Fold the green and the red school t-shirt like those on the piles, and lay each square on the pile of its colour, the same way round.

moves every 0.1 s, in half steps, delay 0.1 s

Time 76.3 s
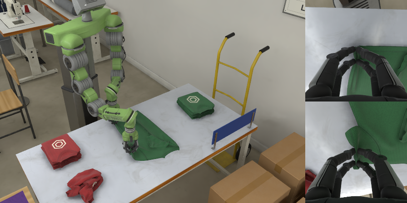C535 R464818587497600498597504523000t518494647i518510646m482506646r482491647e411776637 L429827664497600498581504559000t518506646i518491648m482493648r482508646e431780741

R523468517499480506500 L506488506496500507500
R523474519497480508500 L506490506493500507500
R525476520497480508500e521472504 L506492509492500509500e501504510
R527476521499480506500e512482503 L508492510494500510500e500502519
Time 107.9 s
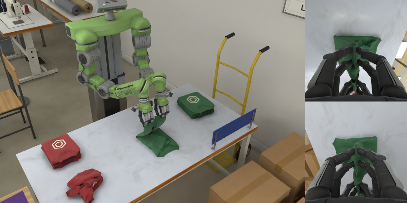C535 R489793612506599491442510581001t518492646i518509647m482510647r482492645e426758658 L514793630506600492558490419002t518505645i518487646m482489646r482508646e488760703

R535536456512500507500 L533536455509500508500
R534542457510500506500 L531542458512502507500
R530546460510500506500 L530546460510500506500
R527548465510500506500 L528548463509500508500
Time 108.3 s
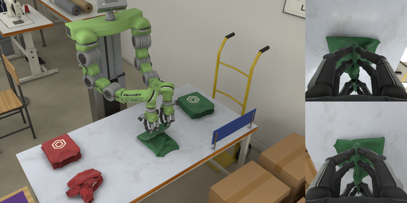C535 R496802603499600501441499581001t518492646i518509647m482510647r482492645e437756648 L521802620500600501558501419002t518505645i518487646m482489647r482508646e495758690

R526550467510500506500 L526550467509500508500
R526552467510500506500 L525552468510500506500
R526554467512500507500 L525554468510500506500
R525556468512500507500m500455466 L525556468511500509500
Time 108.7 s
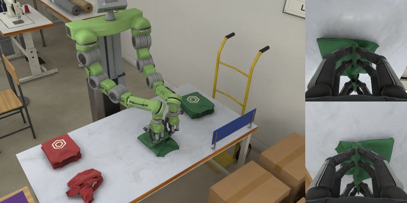C535 R502813595493599509442488580001t518492646i518509647m482510647r482492645e446753638 L526813613494599510558512419002t518505645i518487646m482489647r482507645e501754679

R524556470510500506500 L524556470511500509500
R518546478508500505500 L517544477507500507500
R511530486505500503500 L510530485505500503500
R503514495502500501500e525454475 L503516495e515458472
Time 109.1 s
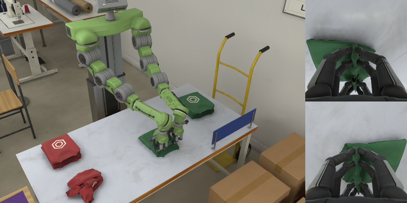C535 R506823590488598517442479579001t518492646i518509647m482510647r482492645e456743629 L531823608488598518557521421002t518505645i518487646m482489647r482507645e508745667

Le506476490
hold
R496498507
hold
